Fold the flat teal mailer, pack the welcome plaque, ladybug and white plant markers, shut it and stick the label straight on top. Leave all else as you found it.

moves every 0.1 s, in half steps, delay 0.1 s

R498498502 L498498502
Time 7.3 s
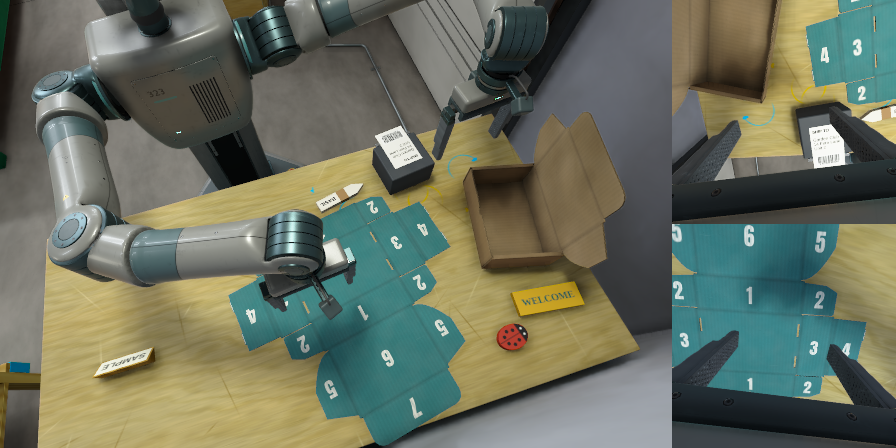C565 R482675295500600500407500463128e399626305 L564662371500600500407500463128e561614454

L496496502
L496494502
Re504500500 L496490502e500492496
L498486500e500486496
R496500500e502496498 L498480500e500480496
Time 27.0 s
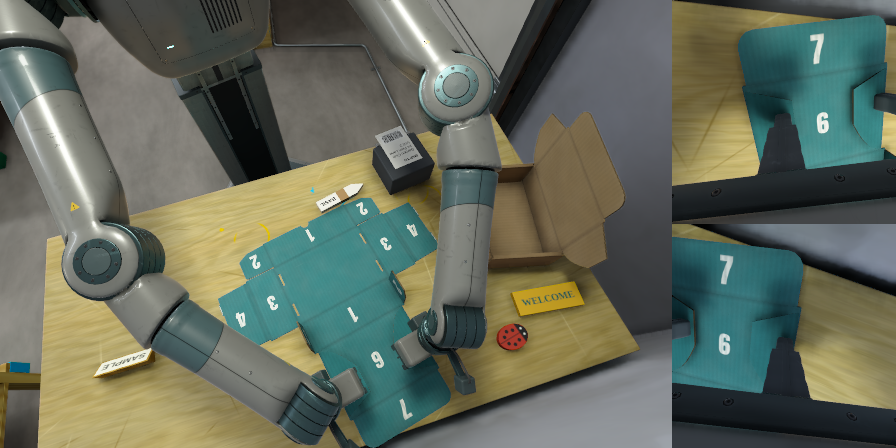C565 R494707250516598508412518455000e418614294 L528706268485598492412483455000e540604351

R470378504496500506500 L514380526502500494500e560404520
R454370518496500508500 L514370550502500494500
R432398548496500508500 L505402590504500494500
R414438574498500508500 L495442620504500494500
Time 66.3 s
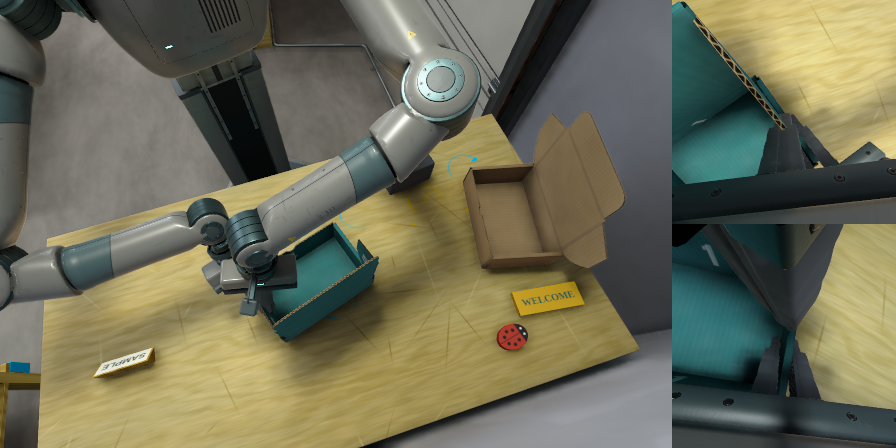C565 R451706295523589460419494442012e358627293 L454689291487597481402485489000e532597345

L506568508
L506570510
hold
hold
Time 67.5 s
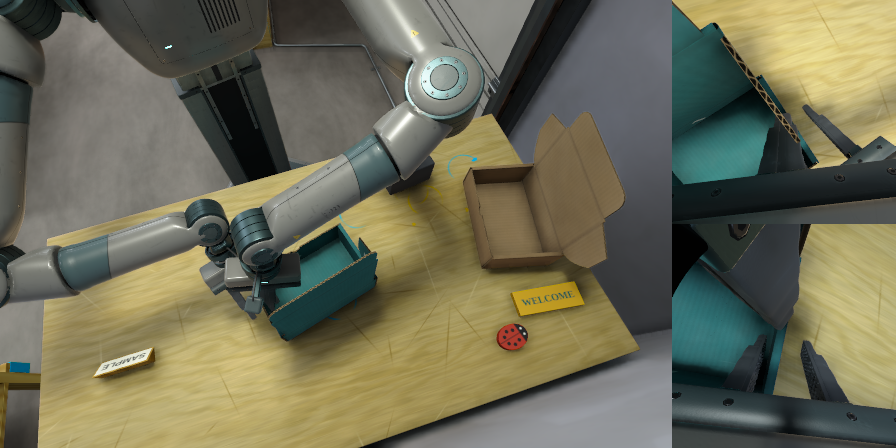C565 R450705294522589460419494442050e358627292 L456689292487598482402485489000e534596346

R500488510 L590442585508500492500
R492466512504500502500 L591468591508504492500e578464550
R486438516510500504500 L589486591508508494500e578474556
R482414518514500506500 L580494586504522494500e574480558
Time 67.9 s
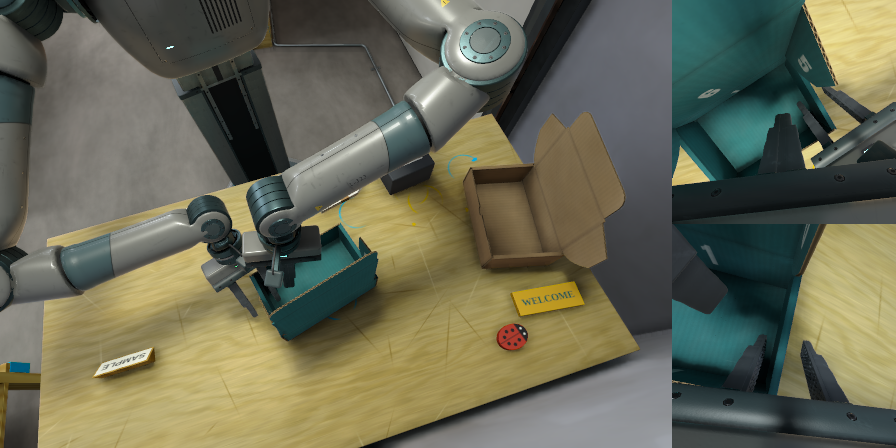C565 R450703295521589460419493442050e359626292 L469679303492599486401490488000e546588352

R480404524518500506500 L570498584502532496500e572480560
R478400526518500506500 L562500584498542496500
R478402526518500506500 L558502586498544498500
R484428520 L554502586498546498500
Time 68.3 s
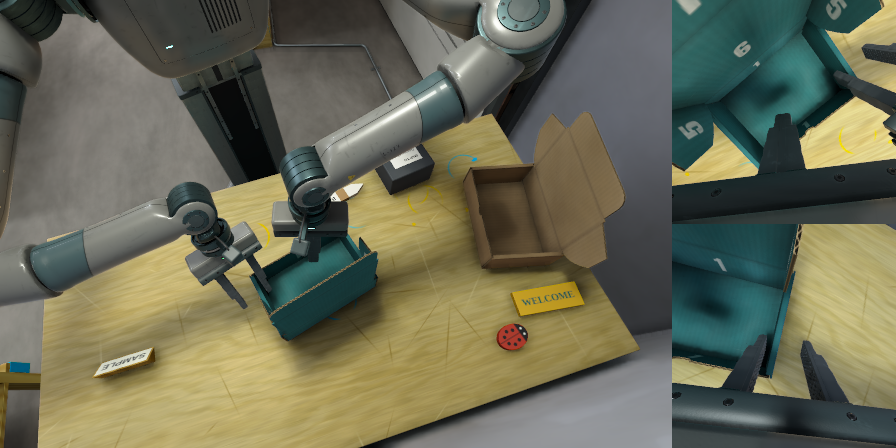C565 R447690298519593468419496441050e357618288 L481678316493599489400493502000e557584361

L552502582498544498500
R496486506 L536502560498532498500
hold
L508500514
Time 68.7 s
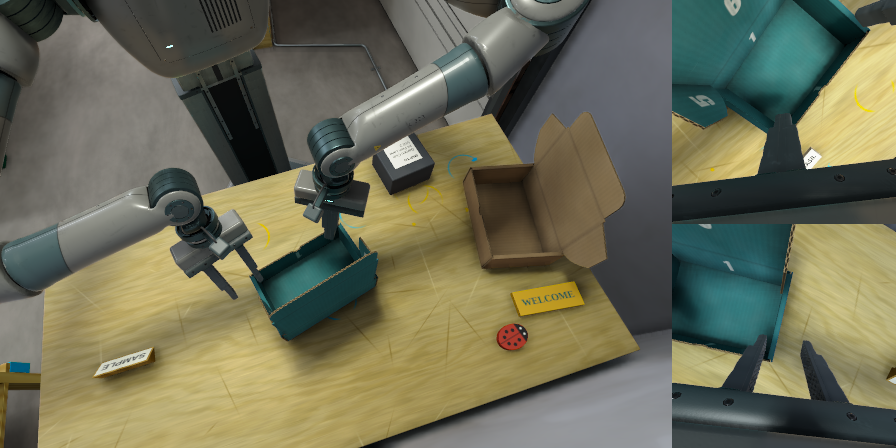C565 R445681300517595472419498441050e356612286 L490679329491599489404494526000e567582371

hold
hold
hold
hold
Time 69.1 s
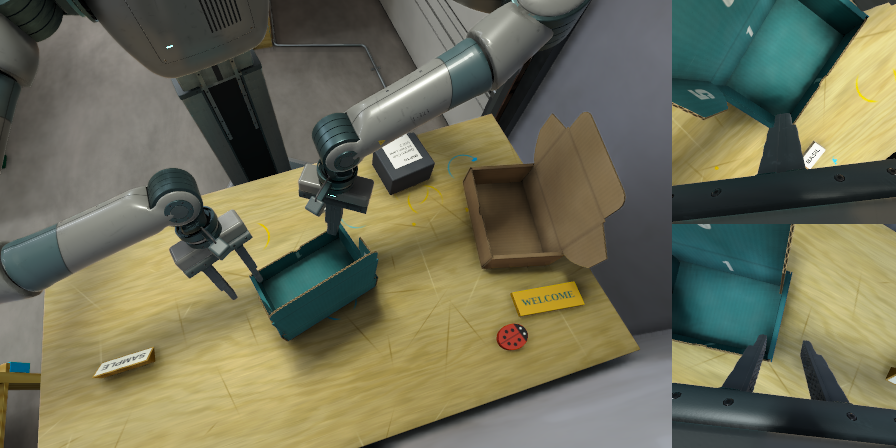C565 R445681300517595472419497441050e356612286 L491679330491599489404494529000e568582373

hold
R500498506
hold
hold
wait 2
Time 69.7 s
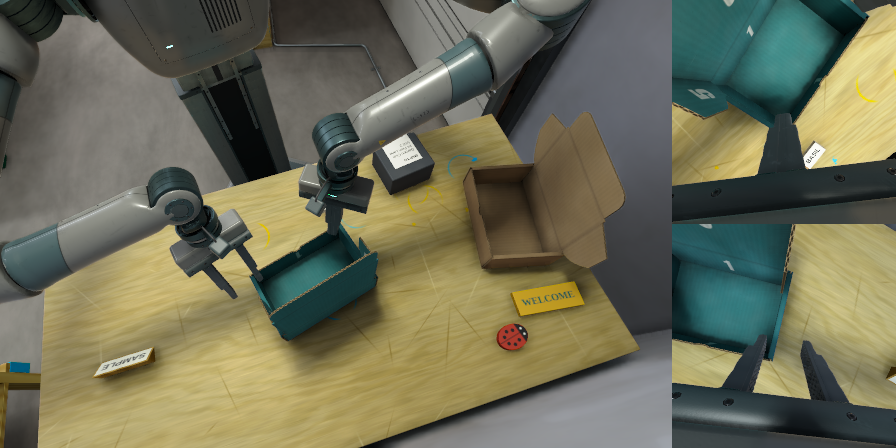C565 R445680301517595472419497441050e356612286 L491679330491599489404494529000e568582373

B500504497
B499516488
B499532475
B498546463
B498555456
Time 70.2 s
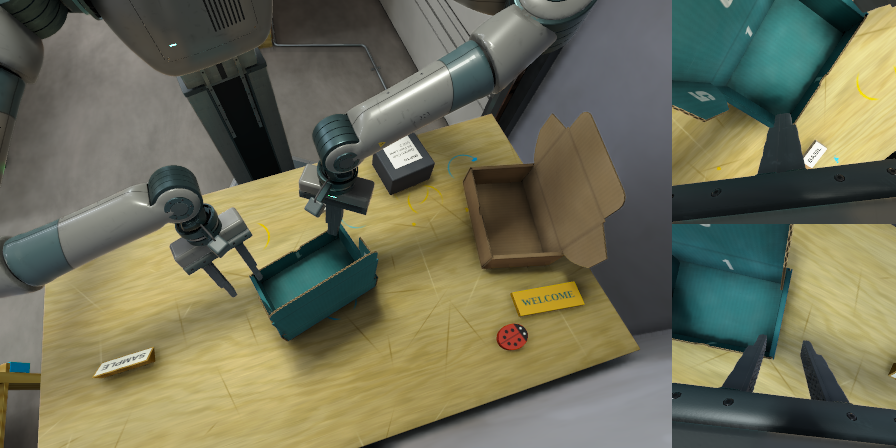C565 R445681302516595472417498444050e356612292 L491679330491599490405495532000e571582371

R506498504 B498557455
B499553459
B499541467
B499526478
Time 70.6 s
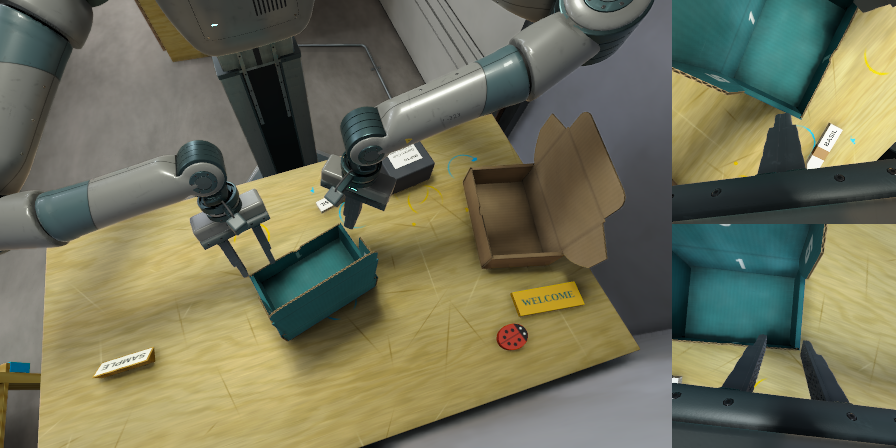C565 R451680311513595470412497453050e360612311 L500679333489599490409494542000e583582363

hold
hold
hold
hold
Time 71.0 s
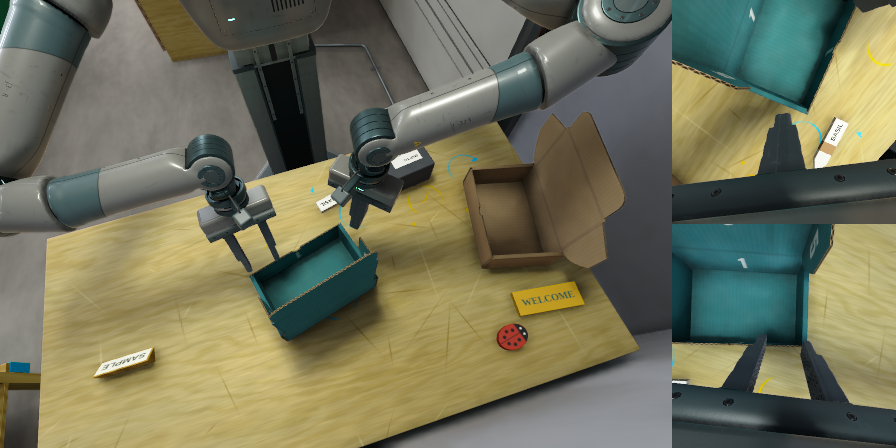C565 R452681313511595470409497458050e361612317 L502679333489599491412494547000e586582360

hold
hold
hold
hold
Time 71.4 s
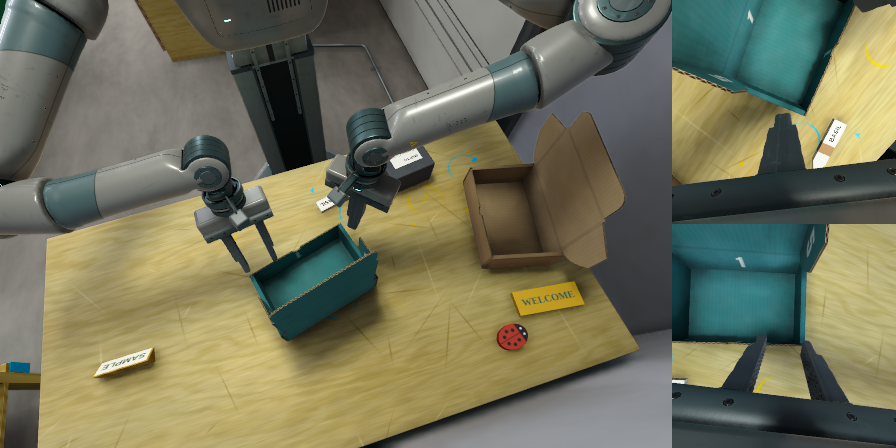C565 R452681313511595470409497458050e361612317 L502679333489599491412494547000e586582360

hold
R492498496506514498500 L534492478496490500540
R488496490510528496500 L570486452494478498540
R484494486516542496500 L604482433490468498540
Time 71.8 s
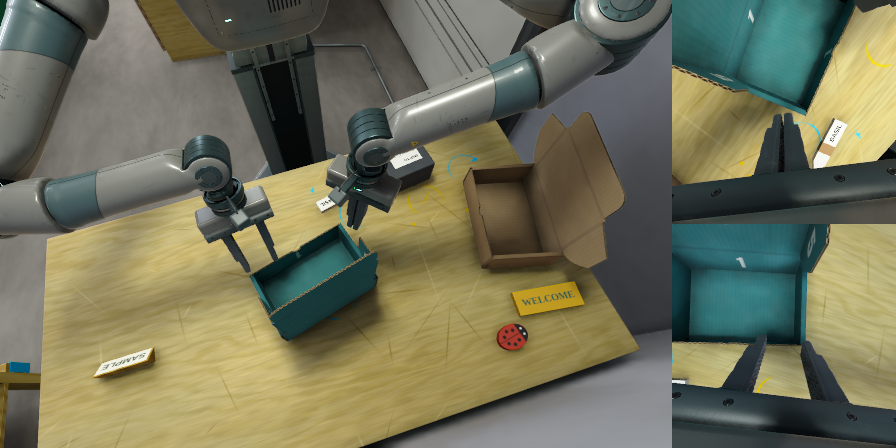C565 R452681313511595470409498459050e361612317 L503679333489599491411495546018e587582360

R482494484518546494500 L614482425490464498540
R480494484518548494500 L618484423488464498537e548484550
R478494482518548494500 L618488423488464498500
R478494482518548494500 L618492427488464498500
